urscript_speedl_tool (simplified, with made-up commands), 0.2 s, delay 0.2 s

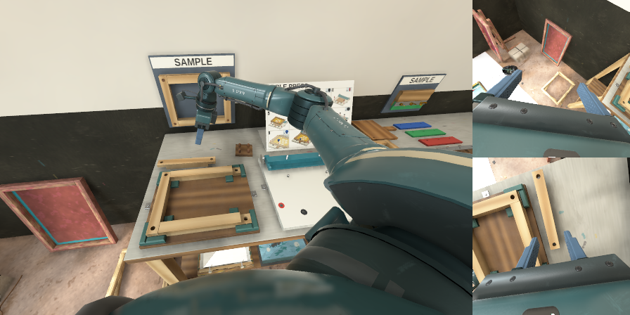R -143 363 535, -31 95 -2, -9 -1 100, 50. L -514 184 -97, -54 66 53, 75 9 66, 110. Base. Head -37 41. Camera 504, 0 66 75, 100 0 0

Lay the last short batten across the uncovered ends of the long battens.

right: speedl(in_tool([0.068, -0.012, 0.143, 0.01, -0.04, -0.04]), a=5)
right: rq_move(139)
left: speedl(in_tool([0.000, 0.000, 0.000, 0.00, 0.00, 0.00]), a=5)
left: rq_move(0)
set_base([0.000, 0.000, 0.00])
set_head([0.00, 0.00])
